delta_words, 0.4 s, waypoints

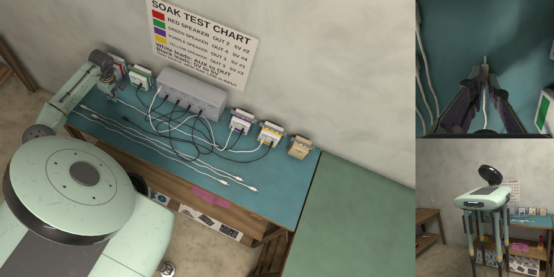R -344 1196 762, -3 100 2, 43 0 90, 10. Base. Camera 1225, 6 90 43, 100 -7 0

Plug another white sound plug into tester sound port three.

R right 43 up 69 near 15 cw 18 close 10 B500500500
